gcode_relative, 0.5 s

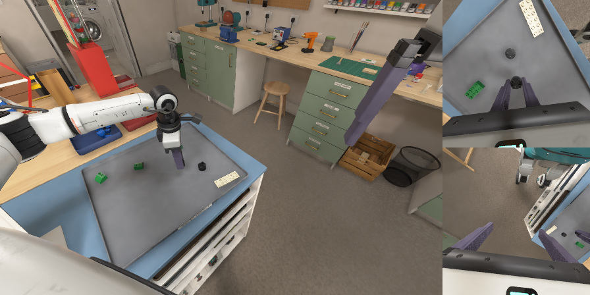R 410 -163 1188, 0 0 -100, 0 100 0, 128. L 493 315 869, 1 0 -100, -86 -51 -1, 30. Base. Head 20 45. Camera 147 27 1369, 66 24 -71, 34 -94 0

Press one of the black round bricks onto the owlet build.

T2 G91 G1 X-66.2 Y96.7 Z16.9 A-0.2 B0.3 C5.4 S20.0
